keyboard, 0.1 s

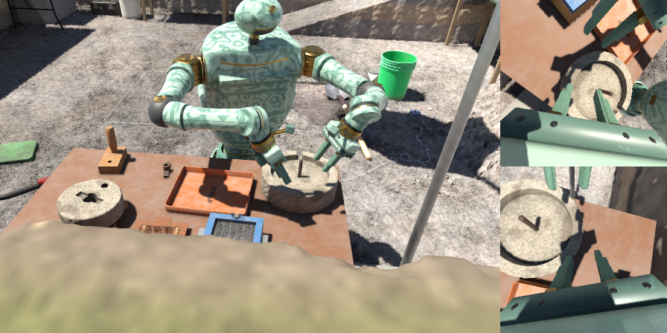R 115 711 932, 48 88 -5, 30 -22 -93, 40. L 234 684 970, -45 89 3, -41 -24 88, 40. Base. Camera 863, 1 59 81, 100 -2 0

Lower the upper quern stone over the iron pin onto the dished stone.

R> d4 f8 s3 L> a10 f11 s8 k1 e2 j1
